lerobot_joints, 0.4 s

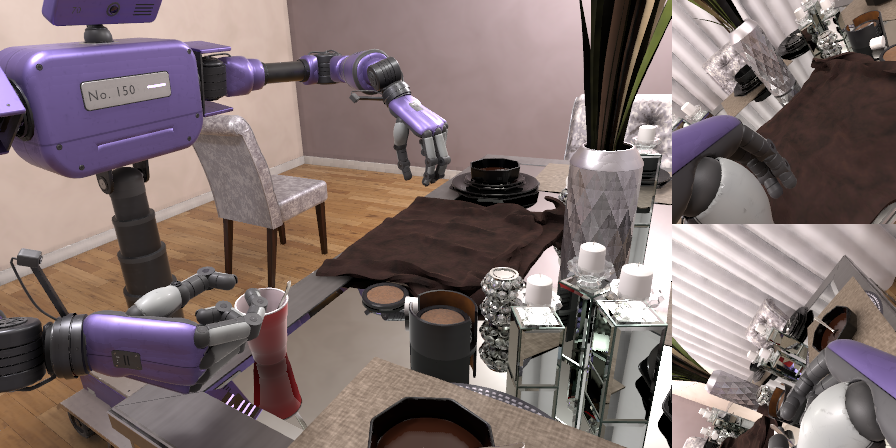R joints 37 52 -35 89 132 -34 28, 855 -310 188, 2 100 3, 97 -1 -25, 11, tips 29 55 196, 30 109 198, 11 76 129, -17 70 115, -38 70 102. L joints 85 77 -81 112 72 -56 27, 743 535 131, 0 0 -100, -97 22 0, 58, tips 27 -40 218, 41 -124 219, 11 -125 219, -17 -70 115, -37 -68 104. Torso joints 395. Camera 1415 -779 568, -57 74 -37, 81 58 -8
{"right_j1.pos": 37.3, "right_j2.pos": 52.1, "right_j3.pos": -35.2, "right_j4.pos": 89.2, "right_j5.pos": 131.8, "right_j6.pos": -34.4, "right_j7.pos": 27.7, "right_grip.pos": 7, "right_thumb_x.pos": 29.2, "right_thumb_y.pos": 55.2, "right_thumb_z.pos": 195.7, "right_index_x.pos": 30.0, "right_index_y.pos": 109.1, "right_index_z.pos": 198.3, "right_middle_x.pos": 11.1, "right_middle_y.pos": 76.1, "right_middle_z.pos": 128.7, "right_ring_x.pos": -17.3, "right_ring_y.pos": 70.4, "right_ring_z.pos": 115.2, "right_little_x.pos": -38.0, "right_little_y.pos": 70.2, "right_little_z.pos": 101.7, "left_j1.pos": 85.0, "left_j2.pos": 76.9, "left_j3.pos": -80.9, "left_j4.pos": 112.4, "left_j5.pos": 71.5, "left_j6.pos": -56.1, "left_j7.pos": 27.4, "left_grip.pos": 34, "left_thumb_x.pos": 26.5, "left_thumb_y.pos": -40.2, "left_thumb_z.pos": 217.5, "left_index_x.pos": 41.3, "left_index_y.pos": -123.6, "left_index_z.pos": 219.4, "left_middle_x.pos": 11.1, "left_middle_y.pos": -124.8, "left_middle_z.pos": 219.1, "left_ring_x.pos": -17.2, "left_ring_y.pos": -70.0, "left_ring_z.pos": 115.3, "left_little_x.pos": -37.4, "left_little_y.pos": -68.2, "left_little_z.pos": 103.9, "t1.pos": 394.5}

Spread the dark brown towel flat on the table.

{"right_j1.pos": 49.0, "right_j2.pos": 58.7, "right_j3.pos": -43.6, "right_j4.pos": 92.8, "right_j5.pos": 119.0, "right_j6.pos": -36.3, "right_j7.pos": 34.5, "right_grip.pos": 6, "right_thumb_x.pos": 29.3, "right_thumb_y.pos": 55.3, "right_thumb_z.pos": 195.7, "right_index_x.pos": 29.9, "right_index_y.pos": 108.4, "right_index_z.pos": 198.1, "right_middle_x.pos": 10.8, "right_middle_y.pos": 76.6, "right_middle_z.pos": 129.2, "right_ring_x.pos": -17.4, "right_ring_y.pos": 70.3, "right_ring_z.pos": 114.6, "right_little_x.pos": -37.0, "right_little_y.pos": 69.2, "right_little_z.pos": 103.7, "left_j1.pos": 84.4, "left_j2.pos": 79.9, "left_j3.pos": -84.3, "left_j4.pos": 108.5, "left_j5.pos": 74.0, "left_j6.pos": -51.2, "left_j7.pos": 21.6, "left_grip.pos": 35, "left_thumb_x.pos": 26.5, "left_thumb_y.pos": -39.2, "left_thumb_z.pos": 217.5, "left_index_x.pos": 41.3, "left_index_y.pos": -123.1, "left_index_z.pos": 219.5, "left_middle_x.pos": 11.1, "left_middle_y.pos": -123.5, "left_middle_z.pos": 219.1, "left_ring_x.pos": -17.2, "left_ring_y.pos": -70.1, "left_ring_z.pos": 115.2, "left_little_x.pos": -37.4, "left_little_y.pos": -68.2, "left_little_z.pos": 103.9, "t1.pos": 395.4}
